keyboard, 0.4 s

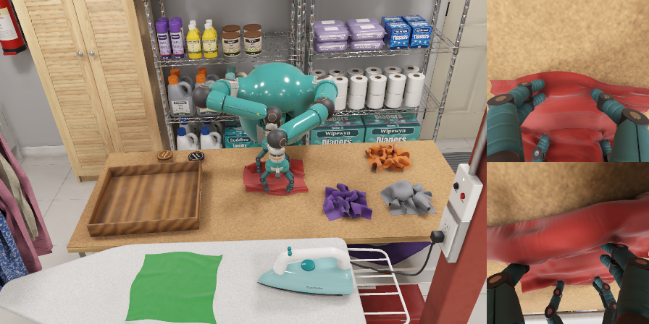R 66 1077 1441, -2 96 -28, 100 0 -8, 100, tips 0 -59 145, 12 58 147, -12 58 147. L 78 1084 1330, 1 100 1, -100 1 7, 70, tips 0 44 145, 12 -43 147, -12 -43 147. Base. Camera 1102, -3 58 81, 100 5 0

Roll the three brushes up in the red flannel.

R> d1 r2 w8 i1 j1
